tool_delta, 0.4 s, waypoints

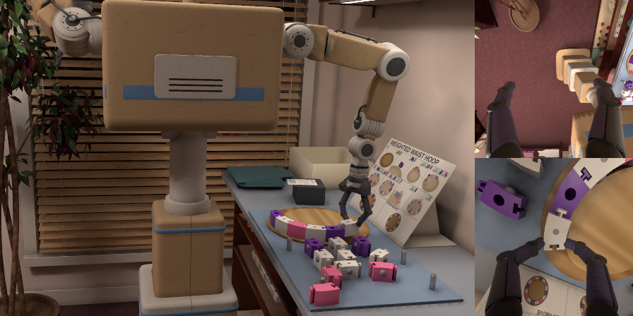R 385 557 1527, -2 100 0, -64 -2 77, 27, tips 0 -22 145, 0 22 146. L -455 101 1563, 0 100 0, 98 0 21, 126, tips 0 75 146, 0 -74 147. Base. Camera 1390, 1 23 97, 100 -4 0

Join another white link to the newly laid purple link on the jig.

R500500510500500500485t500531484i500454472 L500500500500500500500 B500500500
